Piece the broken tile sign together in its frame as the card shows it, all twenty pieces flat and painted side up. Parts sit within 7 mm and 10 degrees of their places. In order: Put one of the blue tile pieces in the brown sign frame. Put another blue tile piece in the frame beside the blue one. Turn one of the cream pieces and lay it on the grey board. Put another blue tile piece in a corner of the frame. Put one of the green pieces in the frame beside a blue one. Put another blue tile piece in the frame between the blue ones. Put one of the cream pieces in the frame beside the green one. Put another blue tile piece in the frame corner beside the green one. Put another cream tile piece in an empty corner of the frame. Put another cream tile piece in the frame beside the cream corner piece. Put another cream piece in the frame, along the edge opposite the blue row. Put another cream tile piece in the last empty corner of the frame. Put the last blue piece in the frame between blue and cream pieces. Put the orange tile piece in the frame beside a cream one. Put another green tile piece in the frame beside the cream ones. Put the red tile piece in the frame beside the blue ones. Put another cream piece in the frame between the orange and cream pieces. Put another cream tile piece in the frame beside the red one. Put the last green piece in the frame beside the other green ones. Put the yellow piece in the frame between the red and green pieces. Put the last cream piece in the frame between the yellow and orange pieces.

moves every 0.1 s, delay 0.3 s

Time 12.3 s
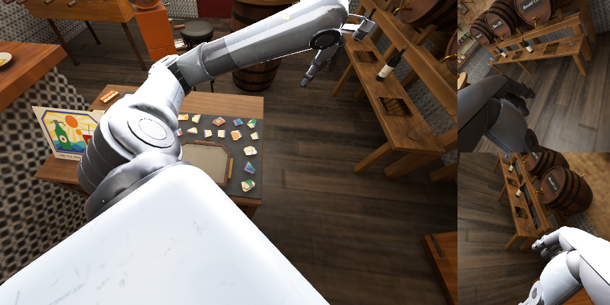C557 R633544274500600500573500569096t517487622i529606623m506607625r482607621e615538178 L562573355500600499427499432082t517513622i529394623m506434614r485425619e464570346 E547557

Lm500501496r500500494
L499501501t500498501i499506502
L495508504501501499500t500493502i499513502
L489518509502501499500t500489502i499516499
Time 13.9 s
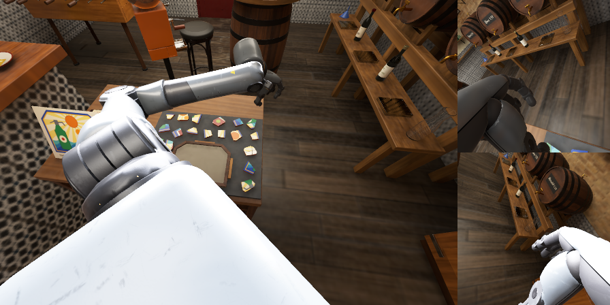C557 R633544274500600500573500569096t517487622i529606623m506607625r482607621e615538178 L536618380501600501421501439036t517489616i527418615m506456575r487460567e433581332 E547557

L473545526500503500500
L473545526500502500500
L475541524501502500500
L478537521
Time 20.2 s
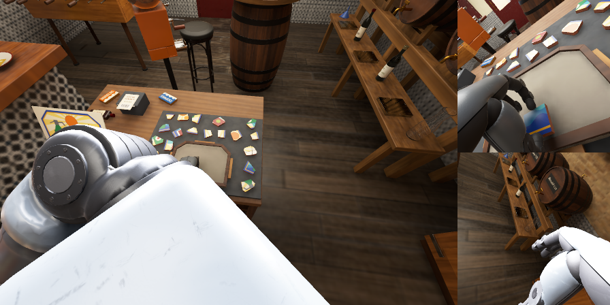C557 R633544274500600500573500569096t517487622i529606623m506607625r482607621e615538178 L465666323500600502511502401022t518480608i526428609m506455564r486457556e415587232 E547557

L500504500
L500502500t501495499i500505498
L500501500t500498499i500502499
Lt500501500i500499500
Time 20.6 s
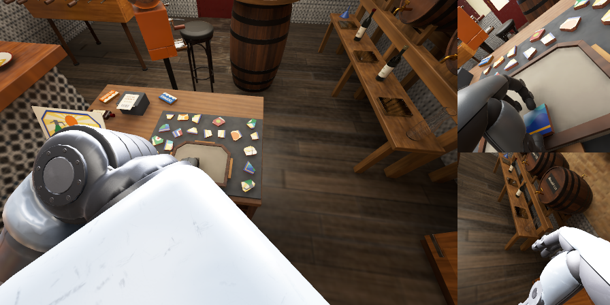C557 R633544274500600500573500569096t517487622i529606623m506607625r482607621e615538178 L465669323500600501510501401022t518480608i526428609m506455564r486457556e415588232 E547557

Lt500502500i500498500
Lt500503500i500497500
Lt500502500m500501502r500501502
L500499500m500500506r500502506
L500496500m500502507r500503507
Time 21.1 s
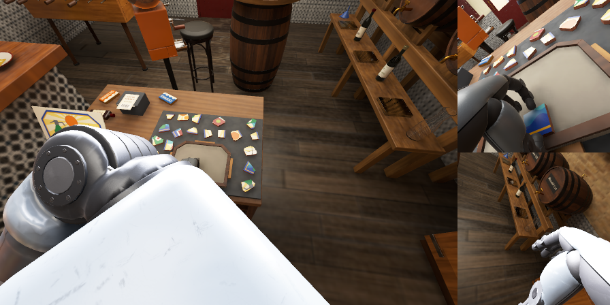C557 R633544274500600500573500569096t517487622i529606623m506607625r482607621e615538178 L465669323500600502510501401022t518480608i526427609m506455564r486457556e415589232 E547557

L499491501t500503500i500498500m500501507r500502507
L493487510500498500500i500497500m500500505r500500505
L485485520500496500500t500503500m500499504
L477490533500493500500r500500502
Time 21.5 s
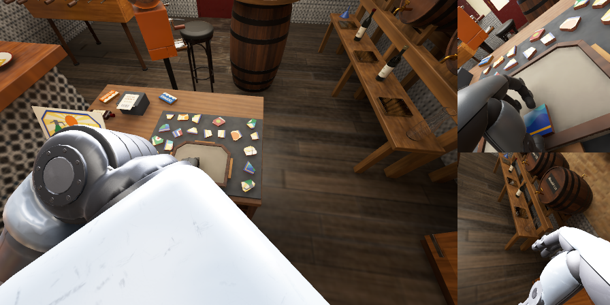C557 R633544274500600500573500569096t517487622i529606623m506607625r482607621e615538178 L465668323500600501510501401025t517482608i527425609m506456569r487459561e415588232 E547557

L470496543500491500500e492512527
L467499548500491501500e492513532
L466499548501491501500e494513532
L466499547501490500500e496512532
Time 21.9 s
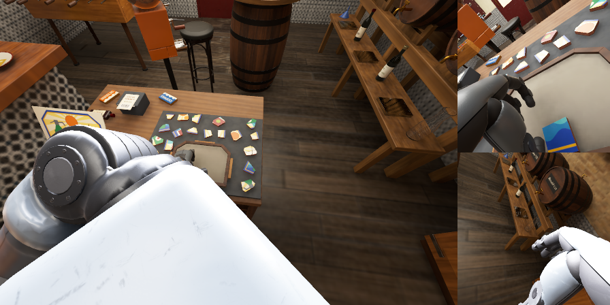C557 R633544274500600500573500569096t517487622i529606623m506607625r482607621e615538179 L459663332500600502516501401029t517485608i527422609m506456574r487460566e413589237 E547557

L466498547500490500500e497511533
L466498547500490501500e498510535
L466499547501490501500e499509535
L466499548501490501500
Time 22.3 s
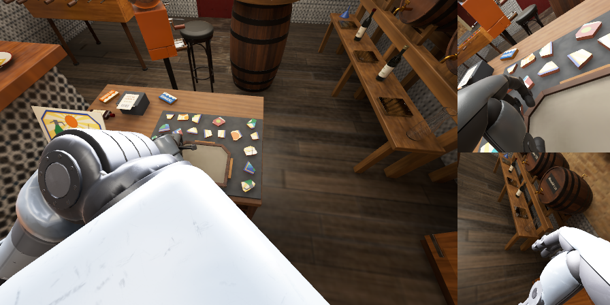C557 R633544274500600500573500569096t517487622i529606623m506607625r482607621e615538178 L444663352500600501530501405030t517485608i527422609m506456575r487460566e410594250 E547557

L466499547501491501500
L469503543501491500500
L472508537501492500500
L479509528500494501500e505503526
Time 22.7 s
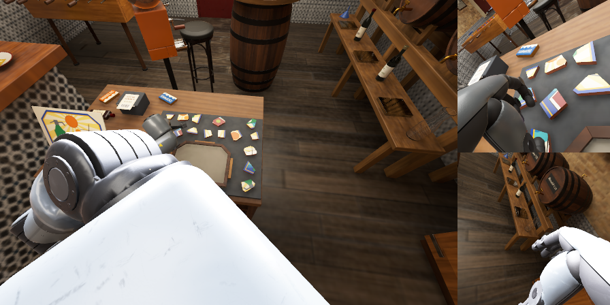C557 R633544274500600500573500569096t517487622i529606623m506607625r482607621e615538178 L429663372500600501544501410030t517485608i527422609m506456575r487460566e409598266 E547557

L487506518500496501500
L494503508
hold
hold
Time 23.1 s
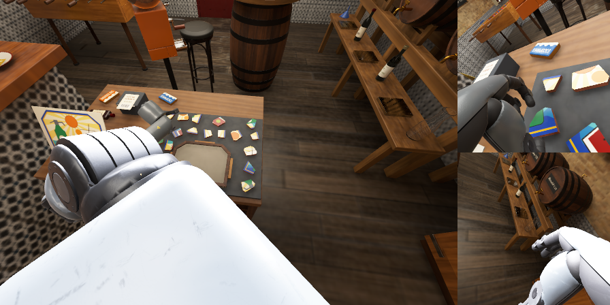C557 R633544274500600500573500569096t517487622i529606623m506607625r482607621e615538178 L417666388500600501553501416030t517485608i527422609m506456575r487460566e412601280 E547557

hold
hold
hold
L499510498
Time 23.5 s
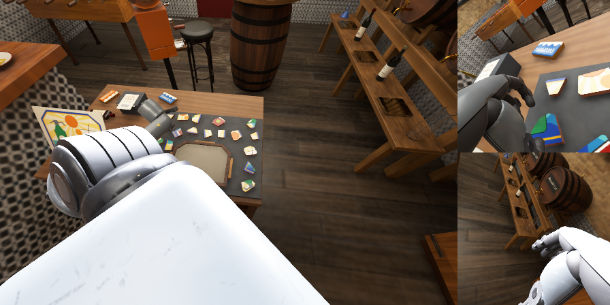C557 R633544274500600500573500569096t517487622i529606623m506607625r482607621e615538178 L416667390499600501555501416030t517485608i527422609m506456575r487460566e412601282 E547557

L499518496
L500516497
L500510500t500498500i500503500
Lt500495500i499508500
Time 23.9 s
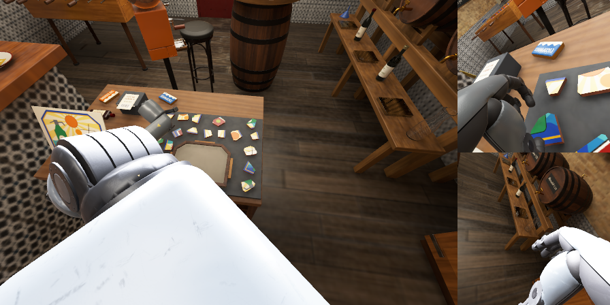C557 R633544274500600500573500569096t517487622i529606623m506607625r482607621e615538178 L416668389499600501555501416030t517485608i527422609m506456575r487460566e413601282 E547557

Li499507500
Lt500495500
Lt500499500i500501500
Lt500499499i500503499
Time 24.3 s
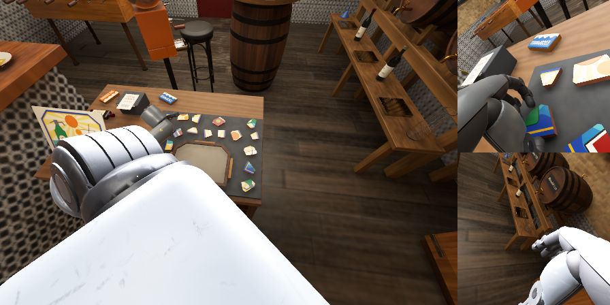C557 R633544274500600500573500569096t517487622i529606623m506607625r482607621e615538178 L416673389499600501555501416027t517484608i527425609m506456575r487460566e415603282 E547557

Lt501498498i500504498m500500497r500499498
Lr500500497
L500499500t500495499i499506499m500500497
L500494499t500495499i499507498m500500497r500500497
L501487498t500494499m500500497r500500497
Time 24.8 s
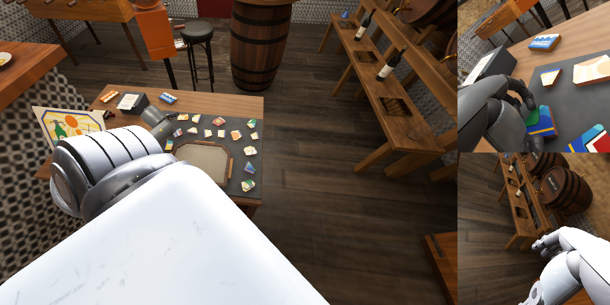C557 R633544274500600500573500569096t517487622i529606623m506607625r482607621e615538178 L416673389499600501555501416023t517482608i526429609m506456574r487460566e414603282 E547557

L507482488500503500500i500508497m500500497
L514481476500507500500m500500497r500500497
L521485460500510500500e486486464
L528491449500512500500m500500497r500499497e488484457
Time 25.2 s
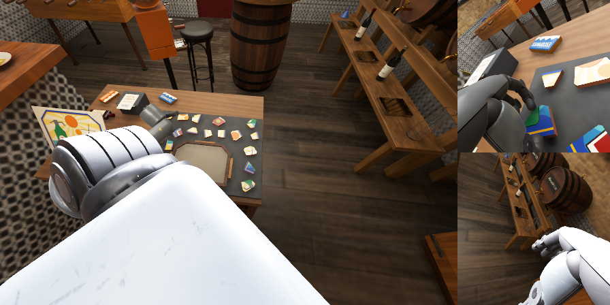C557 R633544274500600500573500569096t517487622i529606623m506607625r482607621e615538178 L416671388499600501555501416022t517481608i526429610m506456570r487460562e414602281 E547557

L531497445500512500500
L531500445499511500500m500500497r500499498
L531501445499510500500
L531502445499509499500e504486456
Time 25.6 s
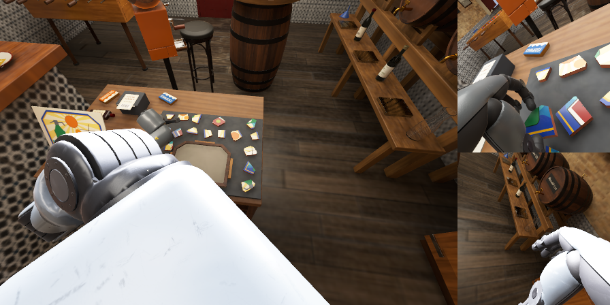C557 R633544274500600500573500569096t517487622i529606623m506607625r482607621e615538178 L424664373499600502543502410022t517481608i526429610m506456567r487459559e409597266 E547557

L530502444499507499500m500499499r500499499e508485457
L529502445499505499500e512485457
L526502452500503499500e515487463
L523503459e517490467
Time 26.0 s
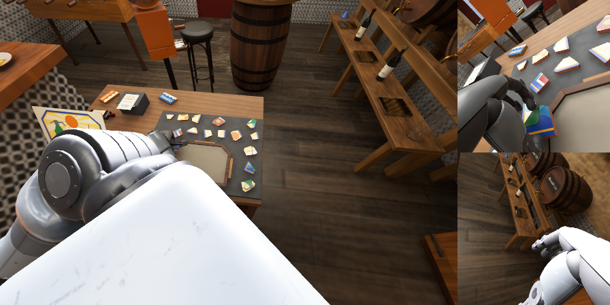C557 R633544274500600500573500569096t517487622i529606623m506607625r482607621e615538178 L438664350499600502529502404022t517481608i526429610m506456564r487459557e410592247 E547557

L518505469499501500500e532500464
L512506478e549509462
L507505487e543508472
L503502494500500500500
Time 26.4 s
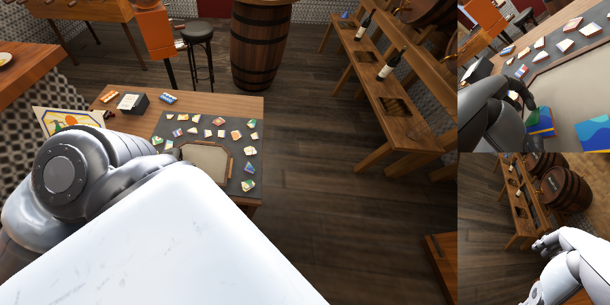C557 R633544274500600500573500569096t517487622i529606623m506607625r482607621e615538179 L449664330499600502525502403023t517481608i526429610m506455563r486458556e416587230 E547557

hold
hold
hold
hold
